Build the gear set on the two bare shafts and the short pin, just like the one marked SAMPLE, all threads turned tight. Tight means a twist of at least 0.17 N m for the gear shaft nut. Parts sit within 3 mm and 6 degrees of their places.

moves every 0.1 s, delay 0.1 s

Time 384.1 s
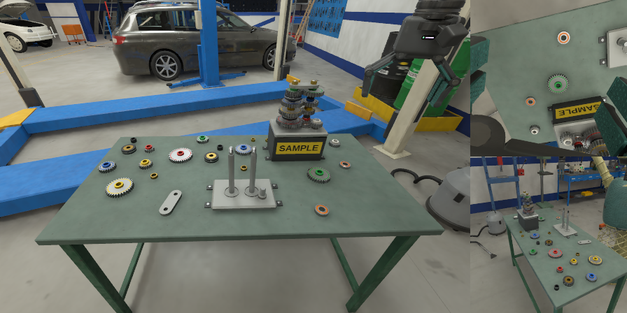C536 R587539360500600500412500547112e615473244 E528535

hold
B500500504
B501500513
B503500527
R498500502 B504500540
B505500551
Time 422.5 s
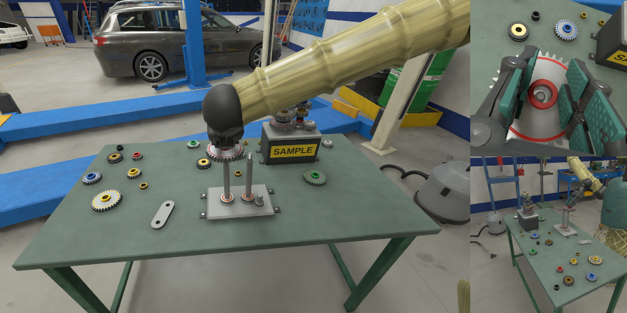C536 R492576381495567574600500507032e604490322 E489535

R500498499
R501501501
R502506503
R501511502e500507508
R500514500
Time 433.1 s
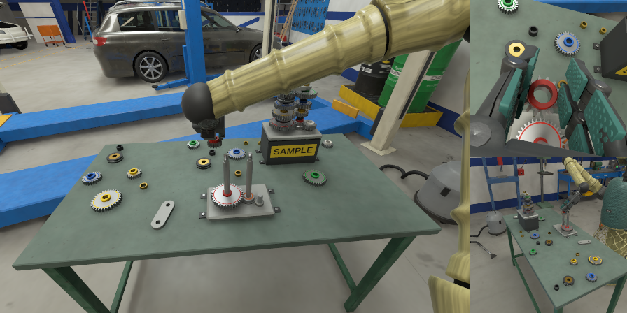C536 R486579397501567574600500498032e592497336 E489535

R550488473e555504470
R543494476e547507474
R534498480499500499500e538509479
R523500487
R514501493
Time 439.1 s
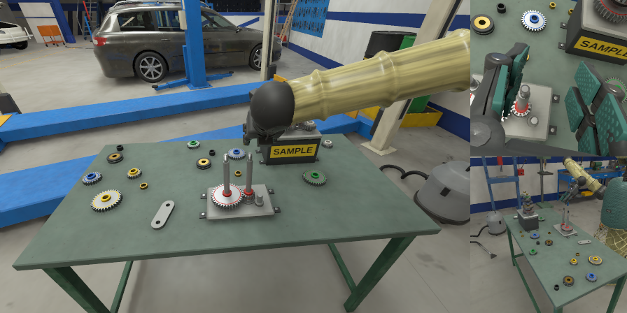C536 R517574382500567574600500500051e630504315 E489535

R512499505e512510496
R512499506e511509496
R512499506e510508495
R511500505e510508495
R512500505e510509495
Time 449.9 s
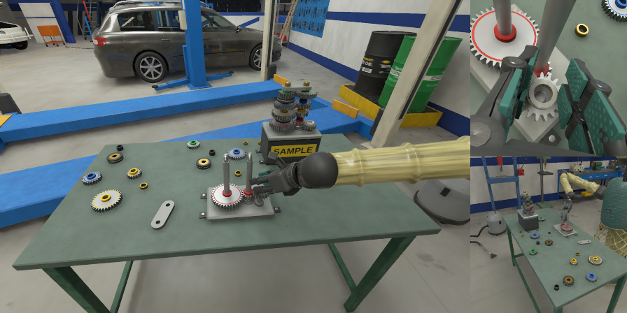C536 R520616377452567557576500565032e658544310 E489535

R500515500
R500515500
R500512500
R500509499
hold
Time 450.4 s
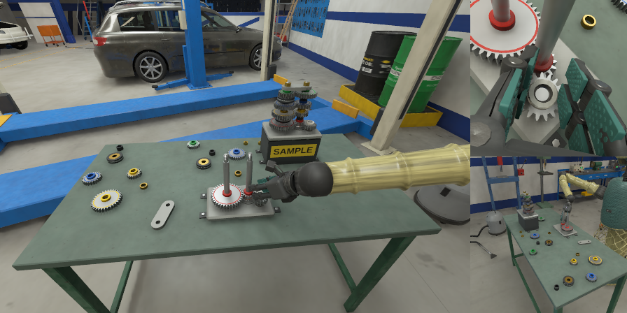C536 R520623378451567556576500565032e657547313 E489535

R500501500
hold
hold
R500500500500500500512
hold
hold
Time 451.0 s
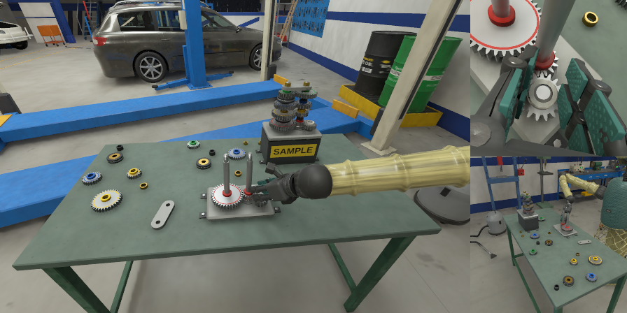C536 R520625378451567556576500565032e657547313 E489535

hold
hold
hold
R501495498500500500512
R504489497
R510482500500499500500e510501483
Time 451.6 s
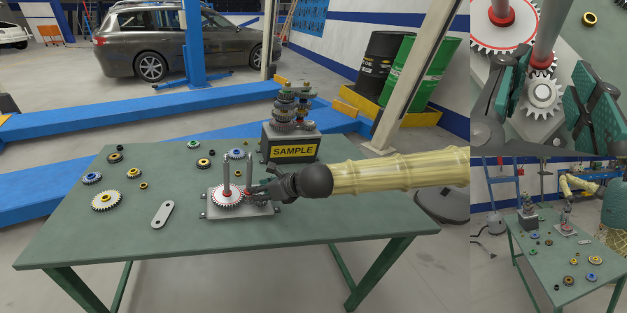C536 R521623377451567556576500565051e658547312 E489535

R515479506e514502478
R518486518500498500500e509501483
R518496530e505500491
R517503541500497500500e499497500
R514507546500497500500e492491509
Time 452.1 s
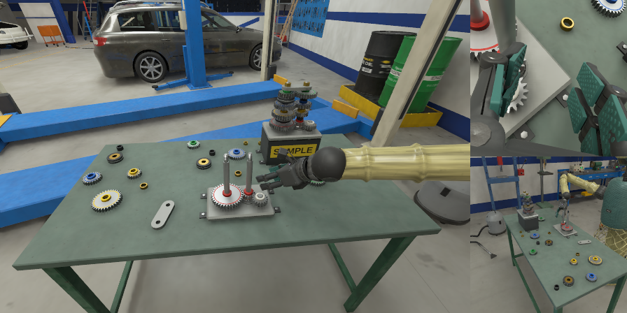C536 R529617387450567555574501567056e663547304 E489535

R501507548501497500500e479481524
R486507547501496499500e469476536
R471506542500496499500e461477543
R461506535500496500500
R454505529500496500500
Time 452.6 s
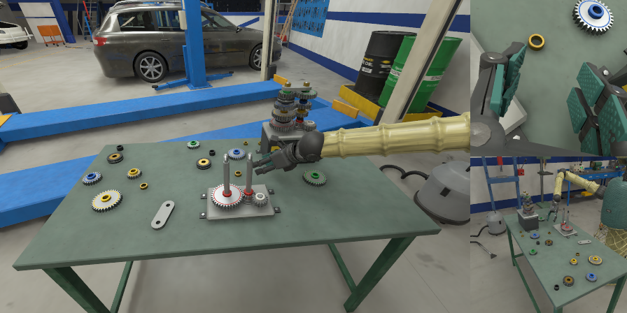C536 R524621411446567551569500573056e650538318 E489535

R451503525501497500500
R447502524501497500500e454495539
R445504524500497500500e450497539
R443505525500496501500e446496537
R442504525501496501500e445496533
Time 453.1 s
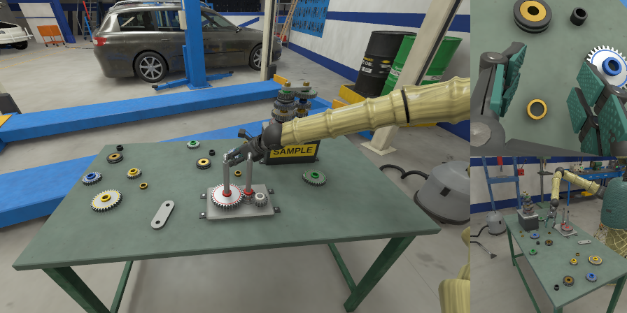C536 R497624426443567547564500577056e623531340 E489535

R443503524501497500500e444498530
R446502523500497500500e447500526
R454503520500497500500e456504521
R463503516500498501500
R475501510501498501500
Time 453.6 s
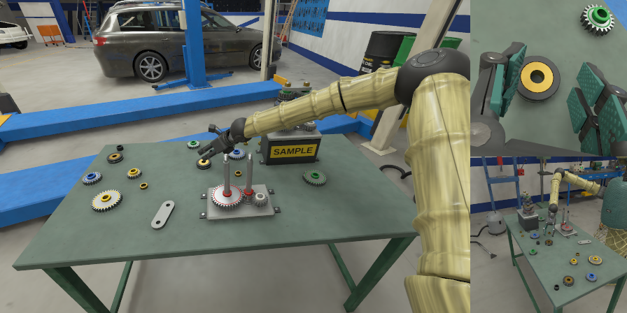C536 R470625439440567543559500581056e595529356 E489535

R484500506
R492500502
R497500501
hold
hold
